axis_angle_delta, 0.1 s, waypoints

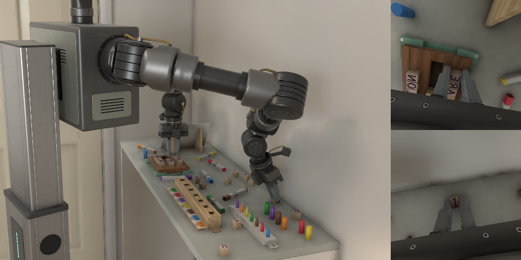R 528 -352 23, 42 -12 -90, -27 -96 0, 15. L 485 151 38, 0 0 -100, 95 -32 0, 21. Base. Camera -524 -1244 597, 60 75 -26, 78 -62 3

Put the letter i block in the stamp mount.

right position: 0.0 0.0 0.0; rotation: -0.27 0.57 0.78 0.4; gripper: 0.8
left position: 0.0 0.0 0.0; rotation: -0.95 -0.18 -0.24 0.6; gripper: 2.6
base: 0.0 0.0 0.0
